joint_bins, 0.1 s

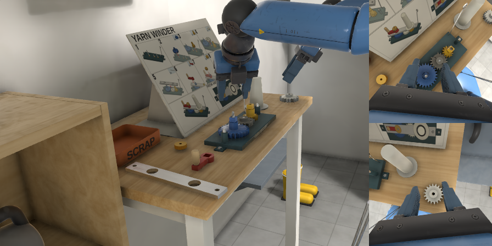R joints 14 -18 108 20 -63 142, 429 -235 79, 51 18 -84, 33 -94 0, 49. L joints -3 -7 105 26 -77 126, 462 102 113, 32 -45 -83, -82 -57 -1, 48. Torso joints 817. Base. Camera 79 903 357, 52 -79 -33, -85 -53 -8

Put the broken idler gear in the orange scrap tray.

128 128 128 128 128 128 134 122 131 123 129 129 125 130 128 128 128 128
